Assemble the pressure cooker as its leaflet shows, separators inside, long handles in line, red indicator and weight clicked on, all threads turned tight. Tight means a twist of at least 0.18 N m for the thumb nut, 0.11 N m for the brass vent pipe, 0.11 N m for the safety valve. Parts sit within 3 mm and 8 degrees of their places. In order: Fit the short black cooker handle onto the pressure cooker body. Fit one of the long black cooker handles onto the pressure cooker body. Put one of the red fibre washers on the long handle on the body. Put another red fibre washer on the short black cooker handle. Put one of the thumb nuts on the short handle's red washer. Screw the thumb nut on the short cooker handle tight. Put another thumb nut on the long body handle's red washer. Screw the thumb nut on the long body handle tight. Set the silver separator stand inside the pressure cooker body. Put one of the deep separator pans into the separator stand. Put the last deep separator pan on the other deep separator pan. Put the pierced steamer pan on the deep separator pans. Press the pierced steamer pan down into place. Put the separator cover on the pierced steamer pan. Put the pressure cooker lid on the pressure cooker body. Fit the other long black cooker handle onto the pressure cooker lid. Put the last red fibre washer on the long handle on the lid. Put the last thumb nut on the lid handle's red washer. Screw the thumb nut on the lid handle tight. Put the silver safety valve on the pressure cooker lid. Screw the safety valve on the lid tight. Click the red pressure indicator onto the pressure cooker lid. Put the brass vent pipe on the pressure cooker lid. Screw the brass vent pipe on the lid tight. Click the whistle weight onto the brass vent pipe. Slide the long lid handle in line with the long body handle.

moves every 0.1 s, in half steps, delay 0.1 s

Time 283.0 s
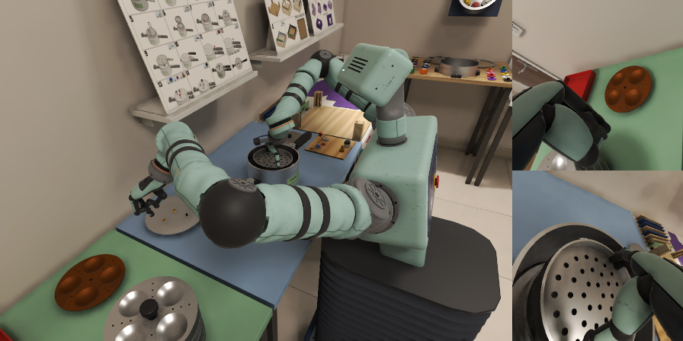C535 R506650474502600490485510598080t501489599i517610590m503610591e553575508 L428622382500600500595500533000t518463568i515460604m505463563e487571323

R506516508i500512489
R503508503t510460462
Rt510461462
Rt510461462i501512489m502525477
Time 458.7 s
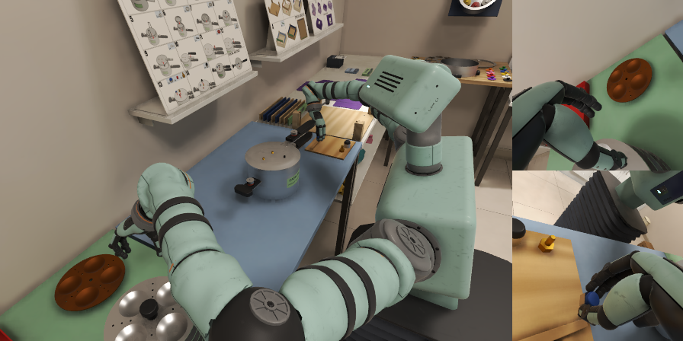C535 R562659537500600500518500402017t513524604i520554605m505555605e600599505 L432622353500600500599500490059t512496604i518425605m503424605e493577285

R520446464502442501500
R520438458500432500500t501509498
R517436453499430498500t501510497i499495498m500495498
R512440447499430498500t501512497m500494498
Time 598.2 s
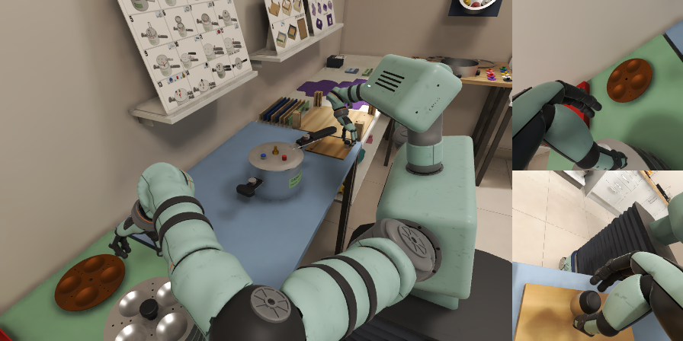C535 R594668537500600500536500407041t512513604i520566605m505567605e621598503 L432621353500600500599500490059t512496604i518425605m503424605e493577285

hold
hold
R502496499
Rt500506500i500495500m500495500
hold
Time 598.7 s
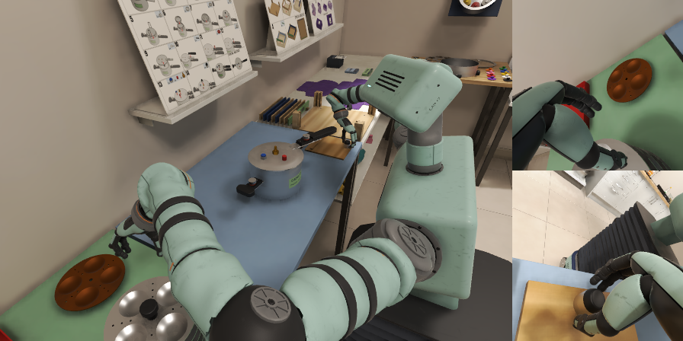C535 R594669537500600500536500407040t512513604i520566605m505566605e621598503 L432621353500600500599500490059t512496604i518425605m503424605e493577285

Ri500495500
Rt500504500i500495500m500495500
Rt500504500i500495500m500495500
Ri500495500
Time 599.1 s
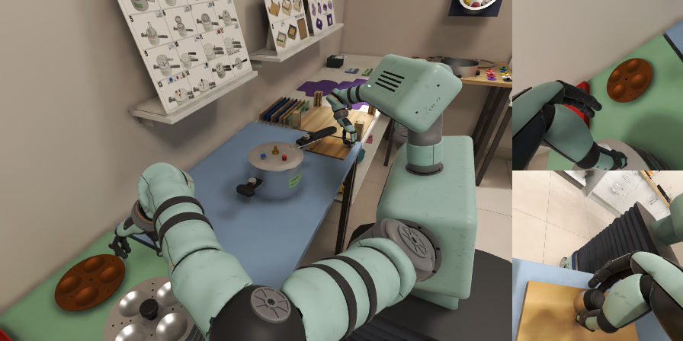C535 R594669537500600500536500407027t512519604i520559605m505560605e621598503 L432622353500600500599500490059t512496604i518425605m503424605e493577285

Rt500504500i500495500m500495500
Rt500504500i500495500m500495500
Rt500499500i500495500
Rt500503499i500499499m500499499
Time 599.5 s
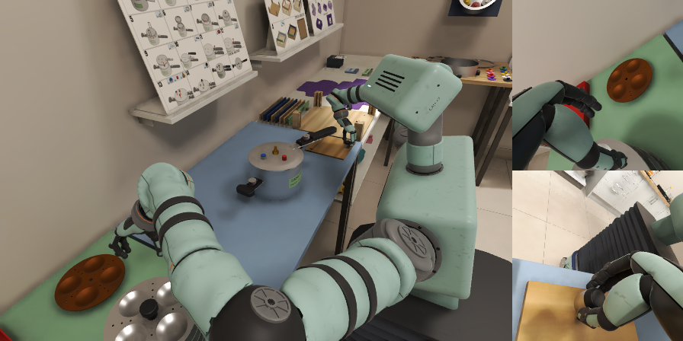C535 R594669537500600500536500407022t512521605i520554606m505556606e621598503 L432621353500600500599500490059t512496604i518425605m503424605e493577285

Rt501510497i499497498m500497498
Rt502518495i499495498m500495497
R501492498i499494498m500493497
R501484496i499493498
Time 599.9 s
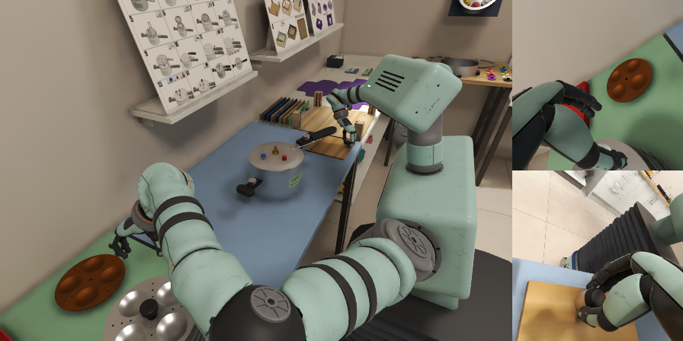C535 R594668537500600500536500407019t513523604i520555605m505557605e621598503 L432622353500600500599500490059t512496604i518425605m503424605e493577285

R501474496t501514496
R501466498
R501460498
R501458498
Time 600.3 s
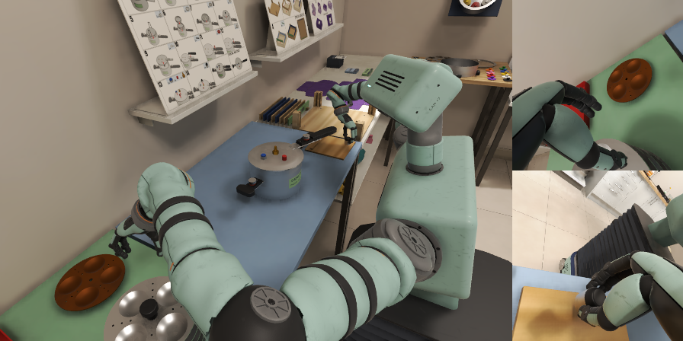C535 R594661537500600500536500407019t513523604i520554605m505556605e623596502 L432621353500600500599500490059t512496604i518425605m503424605e493577285

R501468496
R501484496
hold
hold
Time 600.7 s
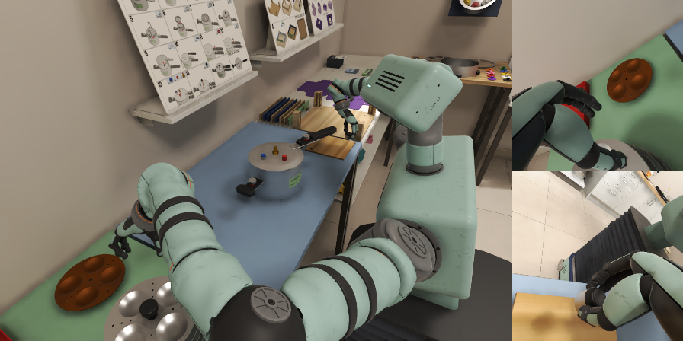C535 R594659537500600500536500407019t513523604i520554605m505556605e623595502 L432622353500600500599500490059t512496604i518425605m503424605e493577285

hold
hold
hold
R499494496
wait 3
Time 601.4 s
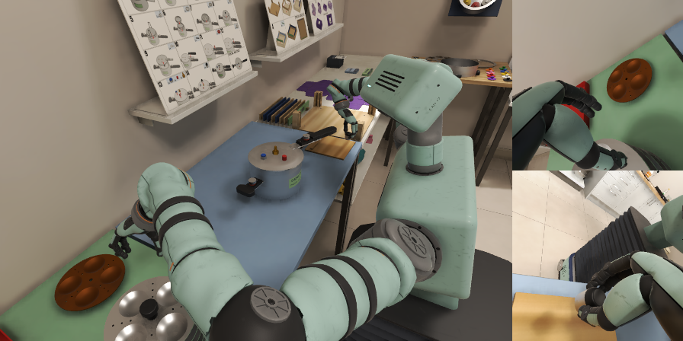C535 R593658537500600500536500407019t513523604i520554605m505556605e623594502 L432621353500600500599500490059t512496604i518425605m503424605e493577285

R489488501
R474476503500502500500
R451460503
R431448504t500514496
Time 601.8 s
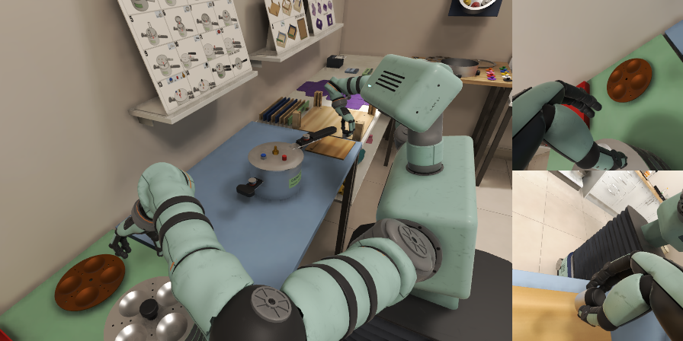C535 R587654538500600500535500406019t513523604i520554605m505556605e619594503 L432621353500600500599500490059t512496604i518425605m503424605e493577285

R416442497500502500500
R411442490
R410446481502502501500
R409450475e424474491 Le497502503
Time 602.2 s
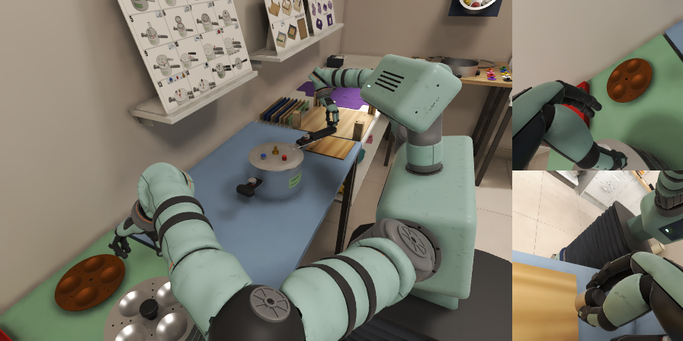C535 R565641535500600500534500406019t513523604i520554605m505556605e604592503 L432622353500600500599500490059t512496604i518425605m503424605e493577285

R412452467500502500500e419468486
R411454461500504500500e426478484
R413460453e436488484
R417464448e440490484
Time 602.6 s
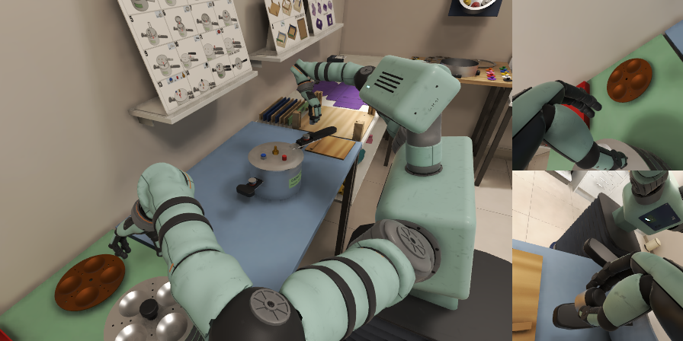C535 R547633528501600500532500405019t513523604i520554605m505556605e589586500 L432622353500600500599500490059t512496604i518425605m503424605e493578285

R418464442499502502500e443486480
R422470435e447490481
R428474430500502500500
R430476425500504500500
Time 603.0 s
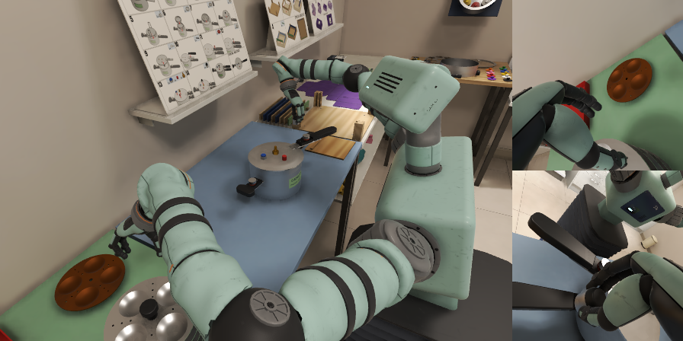C535 R527626513501600500531500405019t513523604i520554605m505556605e579583496 L432622353500600500599500490059t512496604i518425605m503424605e493577285

R435480420
R440482415
R450484410498502501500
R458488405
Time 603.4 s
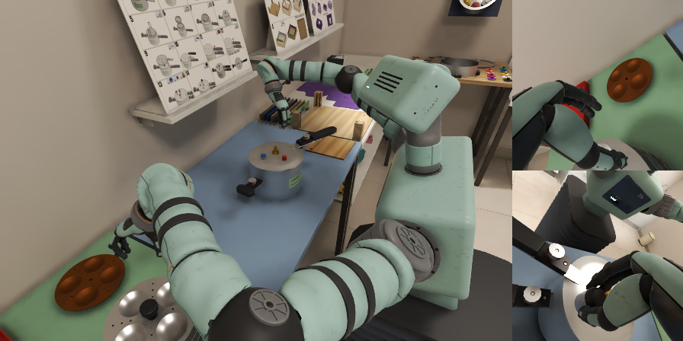C535 R514622493501600500529500404019t513523604i520554605m505556605e573584494 L432622353500600500599500490059t512496604i518425605m503424605e493577285

R470490407499502502500
R480492416499504502500
R490496437
R498498462
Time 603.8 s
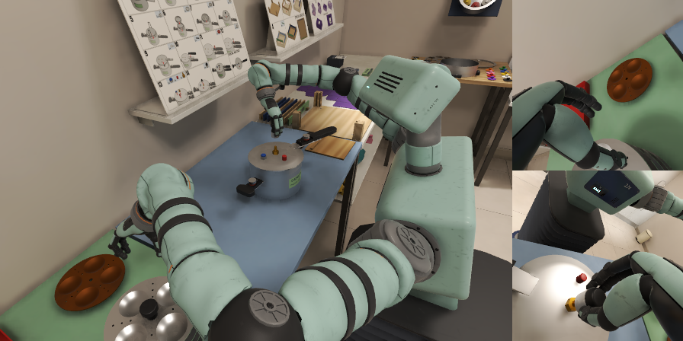C535 R509621478500600501528501404019t513523604i520554605m505556605e572585493 L432622353500600500599500490059t512496604i518425605m503424605e493577285

R503498482
hold
hold
hold
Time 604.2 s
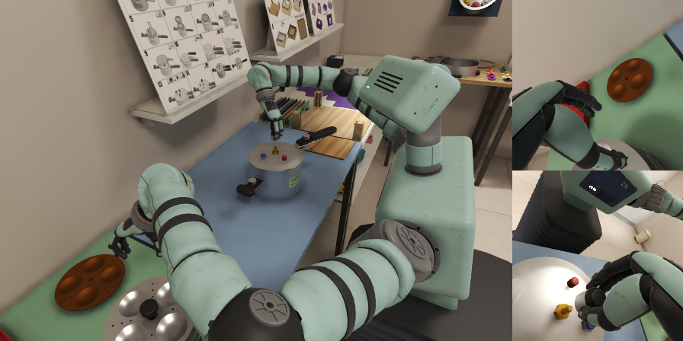C535 R509621476500600500527500404019t513523604i520554605m505556605e572586493 L432622353500600500599500490059t512496604i518425605m503424605e493577285

hold
hold
R504498501
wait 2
R504498499
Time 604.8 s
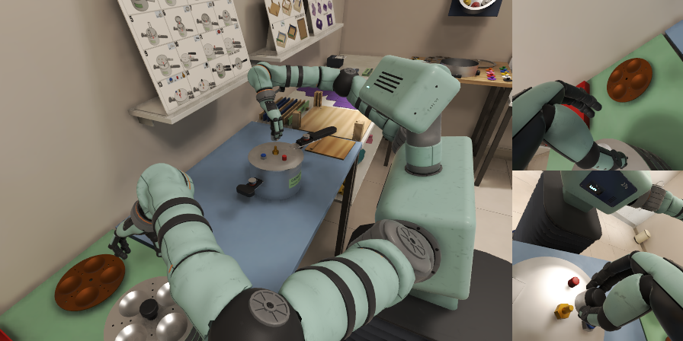C535 R509622476500600500527500404019t513523604i520554605m505556605e572586494 L432622353500600500599500490059t512496604i518425605m503424605e493577285

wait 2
R504508501
R504520501
R504524501
R504520499
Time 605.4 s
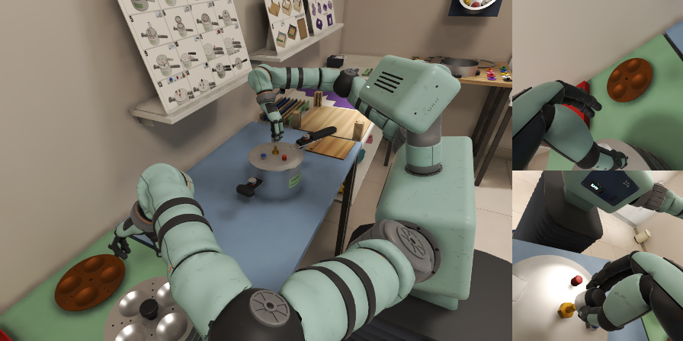C535 R510625476500600500527500404019t513523604i520554605m505556605e572588495 L432622353500600500599500490059t512496604i518425605m503424605e493577285

R504514501
R502506501
hold
R503498497
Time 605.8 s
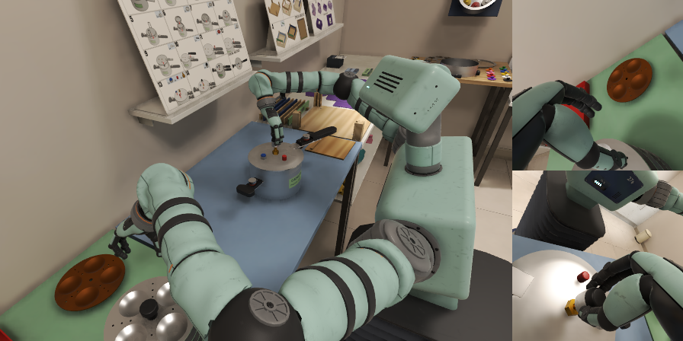C535 R510628477500600500527500404019t513523604i520554605m505556605e572589495 L432622353500600500599500490059t512496604i518425605m503424605e493577285

hold
R504498499
hold
R504498499
R504500499
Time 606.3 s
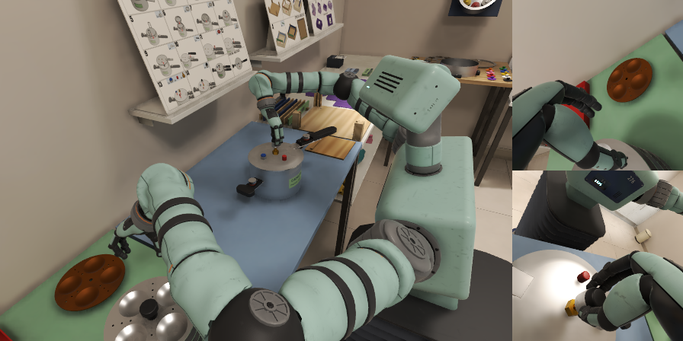C535 R510628476500600500527500404019t513523604i520554605m505556605e573589495 L432622353500600500599500490059t512496604i518425605m503424605e493577285

R504500501
hold
R502498501
R502500499
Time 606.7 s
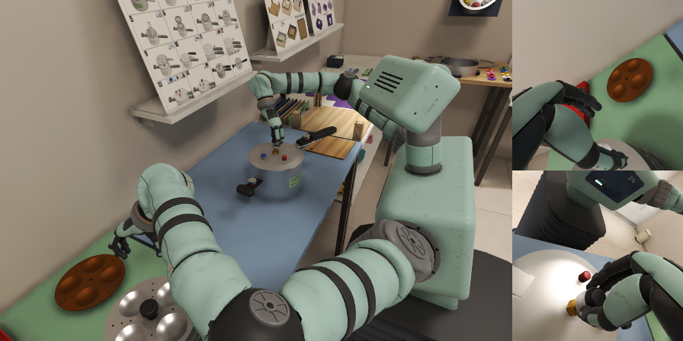C535 R510629477500600500527500404019t512523604i520554605m505556605e573589495 L432622353500600500599500490059t512496604i518425605m503424605e493577285

hold
hold
hold
R502504501t502522492i498489497m500488495
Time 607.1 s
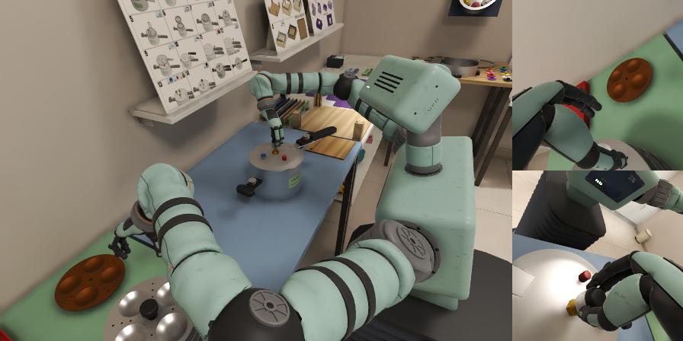C535 R510629476500600500527500404019t512523604i520554605m505556605e573589495 L432622353500600500599500490059t512496604i518425605m503424605e493577285

R502510501t503528489i498486496m500485494
R504514501t503528488i498486495
R504512501t503529488i498485495m499484493
R502510501
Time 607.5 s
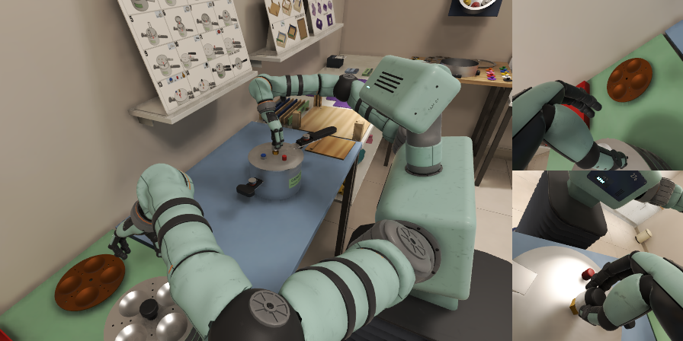C535 R510632477500600500528500404018t512524604i521553605m506557605e573591496 L432622353500600500599500490059t512496604i518425605m503424605e493577285

R502506499i497486495
R504504499
R504508501
R502510501
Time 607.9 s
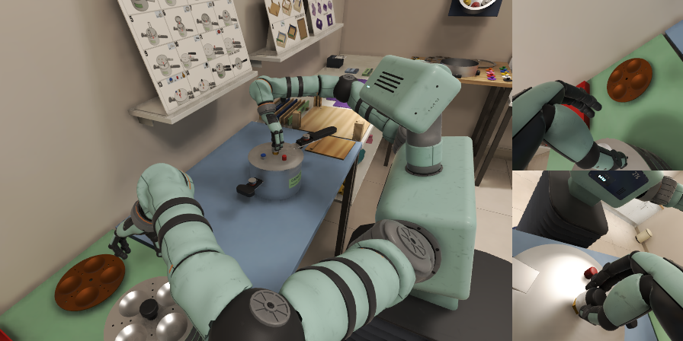C535 R510633476500600500527500404017t512524604i520553605m505556604e573592496 L432622352500600500599500490059t512496604i518425605m503424605e493577285

R502512501
R502512501
hold
R502506501
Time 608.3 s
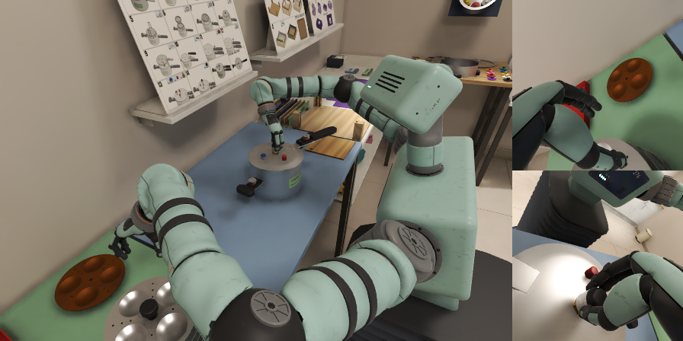C535 R510634476500600500527500404017t512524604i520552605m505556604e573592496 L432622352500600500599500490059t512496604i518425605m503424605e493577285

R502502501
R502498501
R502494501
hold
hold
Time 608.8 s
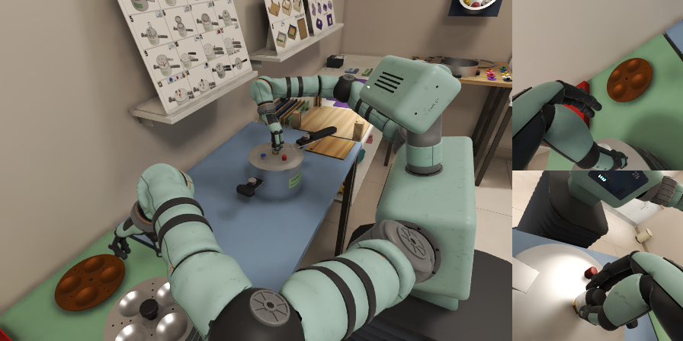C535 R510633477500600500528500404018t512524604i520553605m505556605e573592496 L432622353500600500599500490059t512496604i518425605m503424605e493577285

hold
Rt503522492i498490497m500488496
Rt503517495i499493498m500491497
R504494499t502513497i499495499m500493498
R504494499t502510498i499496499m500494498
R502492499t501508498i499497499m500495498
R502490499t501506498
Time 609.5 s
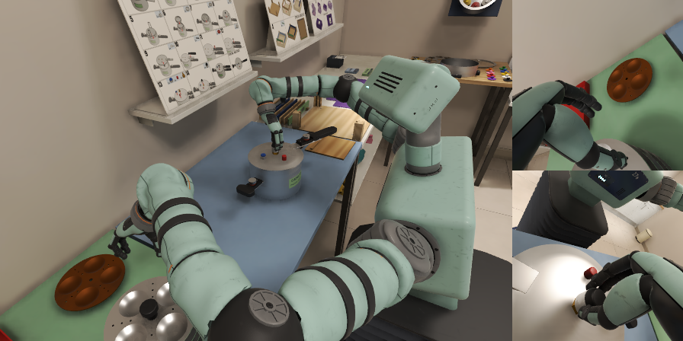C535 R510633477500600500527500404019t513523605i520554605m505557605e573591496 L432622353500600500599500490059t512496604i518425605m503424605e493577285

R504490499t501506498i500497499m500496499
Rt501505498i500498499
Rt501505499m500497499
R502494499i499499500
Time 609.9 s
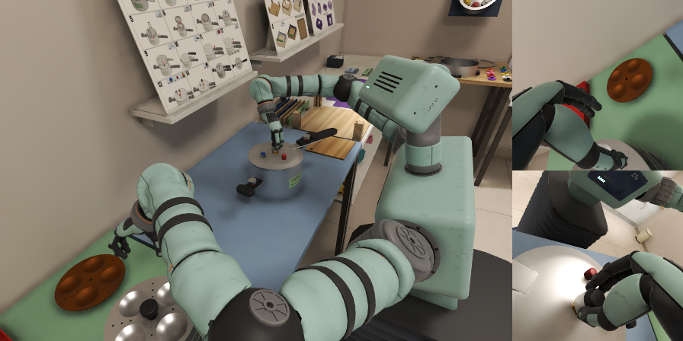C535 R510632477500600500527500404020t513522604i520554605m505556605e573591496 L432622353500600500599500490059t512496604i518425605m503424605e493577285

Rt500505499
hold
Rt500504499
hold
R502498499i500499499
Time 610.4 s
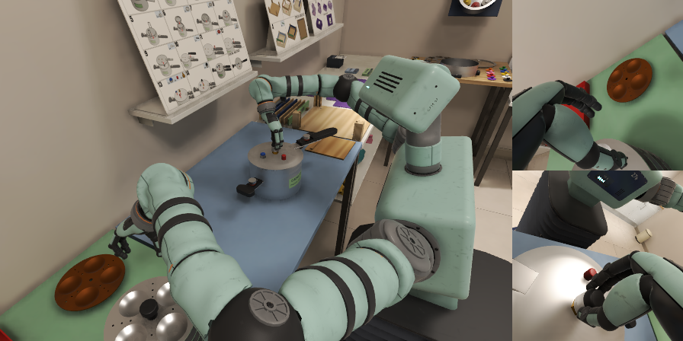C535 R510632477500600500527500404021t513522604i520554606m505557605e573591496 L432622353500600500599500490059t512496604i518425605m503424605e493577285

R502500499
R504500499
R504500499t500503499i500499500m500498499
Rt500501500m500499500
R504500499t500499500i500501500m500501500
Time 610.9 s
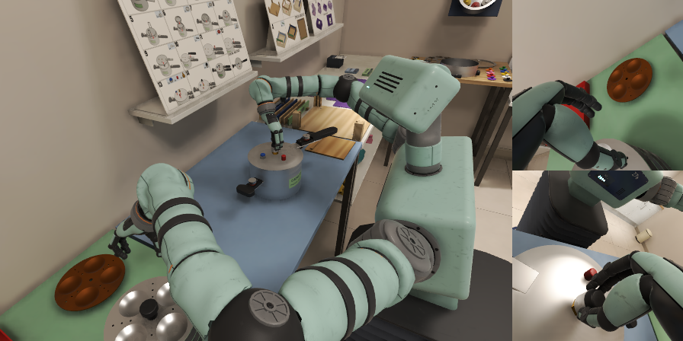C535 R510633477500600500527500404021t513521604i520554605m505556605e573591496 L432622353500600500599500490059t512496604i518425605m503424605e493577285

Rt500499500i500502500m500502500
Rt500498500i500503500m500503500
Rt500498500i500504500m500503500
Rt500495500i500507500m500506500
Rt500493500i500510500m500508500
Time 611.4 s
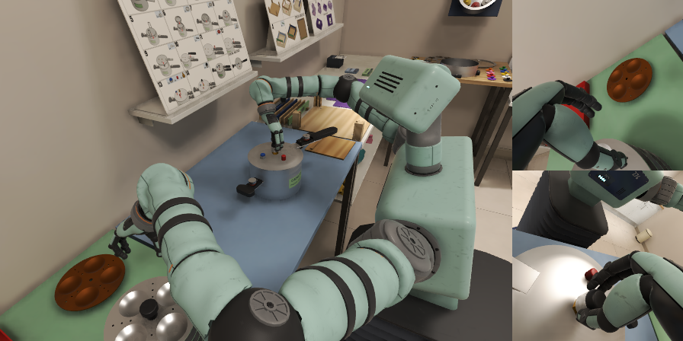C535 R510633477500600500527500404027t512519604i520557605m505559605e573592496 L432622353500600500599500490059t512496604i518425605m503424605e493577285

hold
hold
Rm500501500
hold
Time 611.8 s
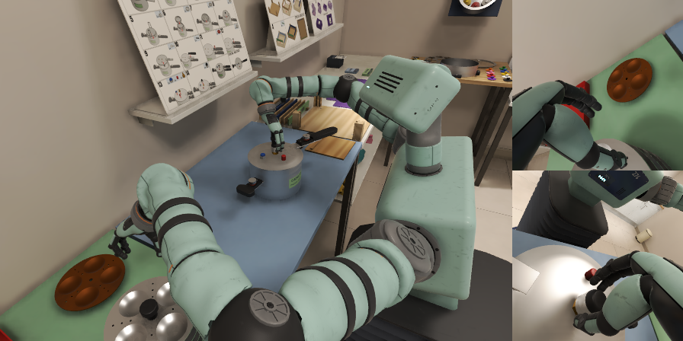C535 R510633477500600500527500404041t512513604i520566605m505567605e573592496 L432622353500600500599500490059t512496604i518425605m503424605e493577285

R502496499
R502490499
R502480499
R502470499
R502462501
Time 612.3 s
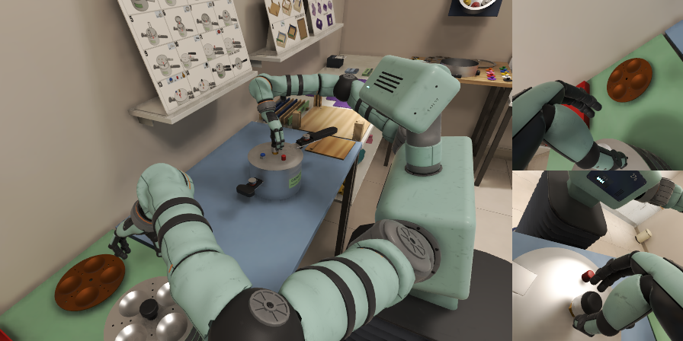C535 R510629477500600500527500404041t512512604i520566605m505567605e573590495 L432622353500600500599500490059t512496604i518425605m503424605e493577285

R502458499
R504460499
R504474499
hold
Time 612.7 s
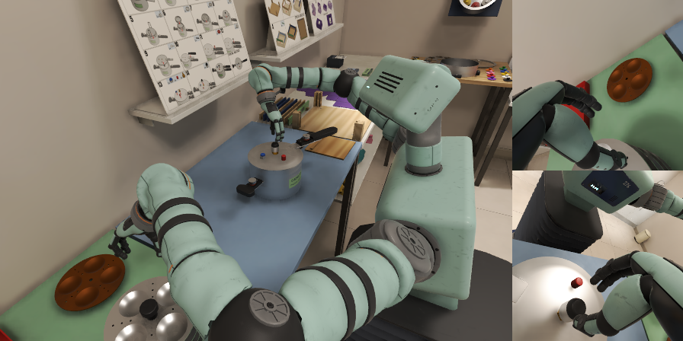C535 R510622477500600500527500404041t512512604i520567605m505567605e572586494 L432622353500600500599500490059t512496604i518425605m503424605e493577285

hold
hold
B498497500
B490487499
B482475499
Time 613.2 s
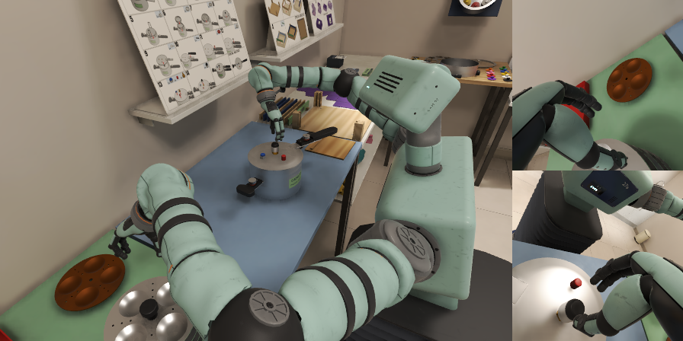C535 R510622477500600500527500404041t512512604i520567605m505567605e576586495 L432622353500600500599500489059t512496604i518425605m503424605e496577286

B478469499
B479471498
B486481499
R488500492
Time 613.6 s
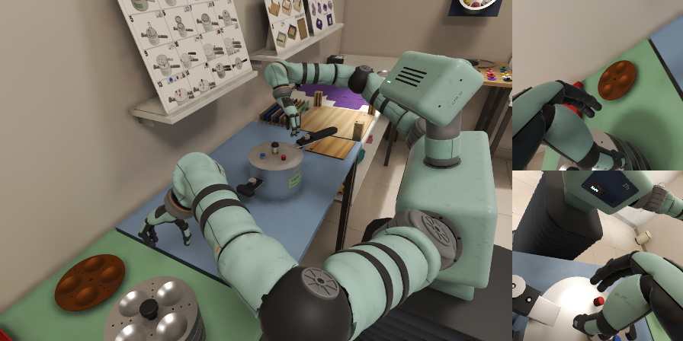C535 R528622485499600500527500404041t512512604i520567605m505567605e589586501 L449620361499600500599501489059t512496604i518425605m503424605e509577292

hold
hold
hold
hold
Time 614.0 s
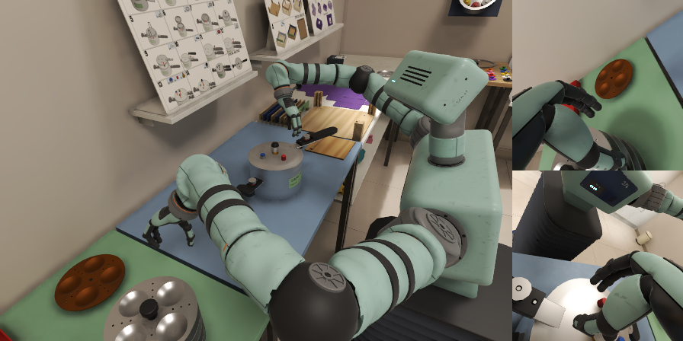C535 R524622483501600500527500404041t512512604i520567605m505567605e588586501 L446623360501600500599499489059t512496604i518425605m503424605e509577292

hold
hold
hold
hold
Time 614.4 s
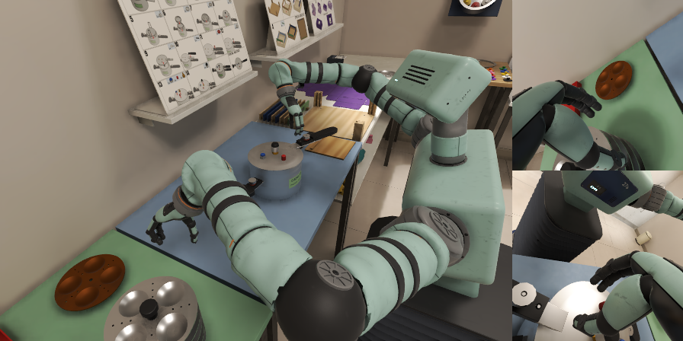C535 R527622484500600500527500404041t512512604i520567605m505567605e589586501 L448621360500600500599500489059t512496604i518425605m503424605e509577292

hold
Rt500499500i500501500
Rt500495501i500506502m500503501
Rt500487501i499513501m500510501
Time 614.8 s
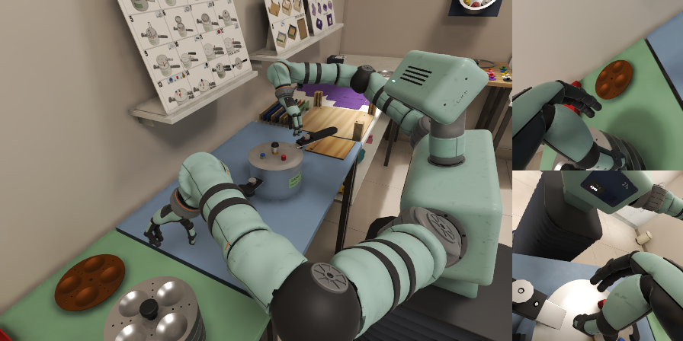C535 R526622484500600500527500404042t512512604i520567605m505567605e589586501 L448622360500600500599500489059t512496604i518425605m503424605e509577292

Rt501481500i498519500m499518501
Rt501482498m498520499
Ri499511498
hold
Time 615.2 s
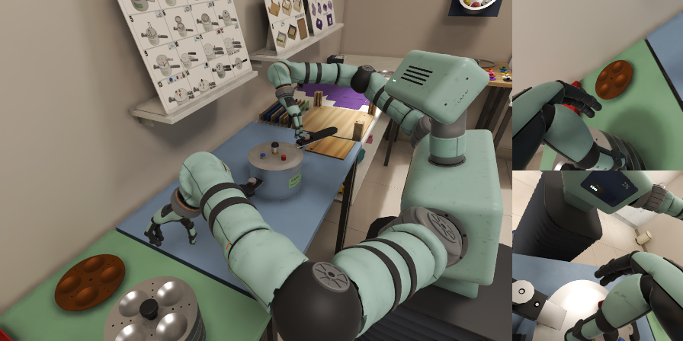C535 R526622484500600500527500404079t513493604i518586605m504585606e589586501 L448622360500600500599500489059t512496604i518425605m503424605e509577292

hold
hold
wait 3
R506498502500490500500t500509501i499495501m500494500
R510498503500476500500t500515501i499490501m500489500
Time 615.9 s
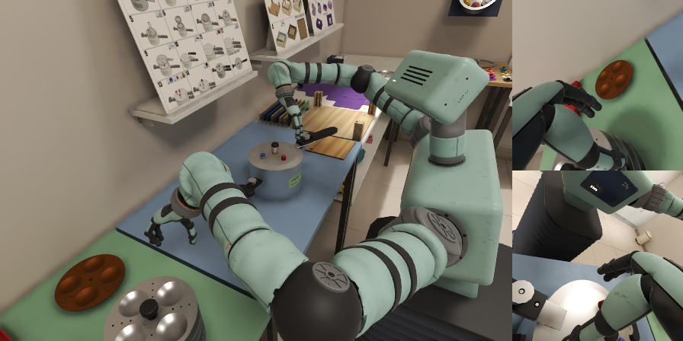C535 R526622484500600500528500404080t513490603i518589604m503589605e588586501 L448622360500600500599500489059t512496604i518425605m503424605e509577292

R515498506500458500500t500515501i500486501m500487500
R520498510500444500500t499505500i500488500m500488500
R522498512499434502500t499504500i500496500m500495500
R522498510502430501500t500503500m500499500
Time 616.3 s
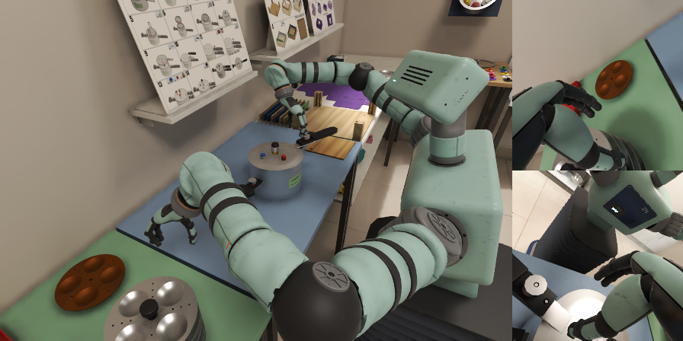C535 R529622486500600499560500420058t513504605i518574605m503575605e584580496 L448622360500600500599500489059t512496604i518425605m503424605e509577292

R522498510502428501500t500509500i500497500m500499500e479446457
R523498513500428500500t500501500i500498500m500498500e486448459
R525496513502428501500t500506500i500496500m500497500e493456467
R525498513502428501500t500497500i500499500m500499500
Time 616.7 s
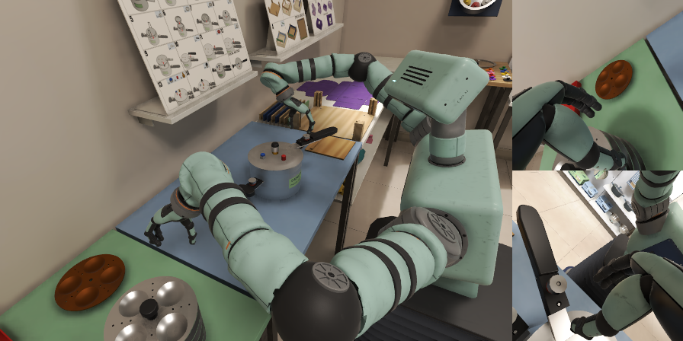C535 R533622489499600499593500463052t513509605i518573605m503574605e583569489 L448622360500600500599500489059t512496604i518425605m503424605e509577292

R523500513502428501500i501500500
R523498515502428501500i500501500
R525498515501430498500
R525498513500430500500
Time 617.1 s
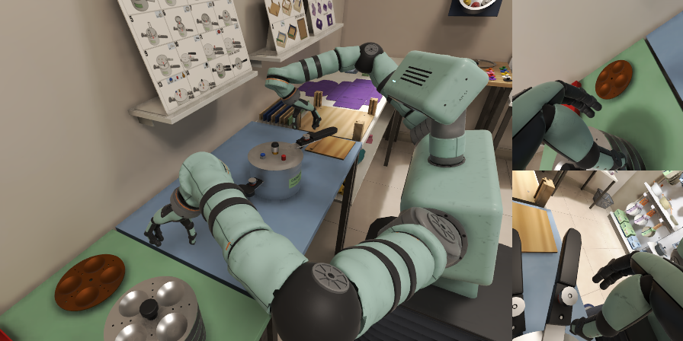C535 R538623492499600500598501517053t513507605i518572605m503573605e587563487 L448622360500600500599500489059t512496604i518425605m503424605e509577292

R523500513500430500500
R523500513502430501500e539494517
R523498515502430501500e547498523
R523498515500430500500
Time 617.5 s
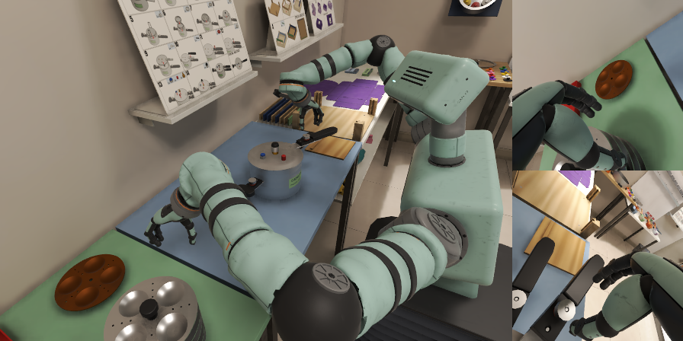C535 R543623495500600500575500566054t513506605i518573605m503573605e597560490 L448622360500600500599500489059t512496604i518425605m503424605e509577292

R523498515500430500500
R523500515500430500500
R523498513500430500500
R523498513499430502500
